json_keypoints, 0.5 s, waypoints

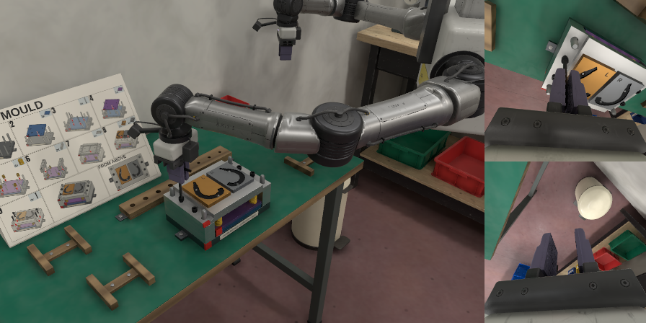R 523 -212 187, 0 1 -100, 27 -96 -1, 28. L 646 508 156, 2 0 -100, -27 -96 0, 6. Base. Camera 312 1279 754, 19 -80 -56, -97 -24 1
{"right": {"points": [522.4, -213.2, 306.5, 515.9, -189.5, 186.7, 529.1, -235.4, 186.4]}, "left": {"points": [643.8, 508.4, 276.5, 642.1, 496.0, 156.4, 649.1, 520.7, 156.5]}, "base": [0.0, 0.0, 0.000]}

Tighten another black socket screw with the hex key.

{"right": {"points": [522.5, -213.3, 306.7, 516.0, -189.5, 186.8, 529.1, -235.5, 186.5]}, "left": {"points": [643.2, 509.5, 276.3, 634.2, 506.4, 156.3, 654.1, 508.7, 156.4]}, "base": [-0.1, 0.0, 0.000]}
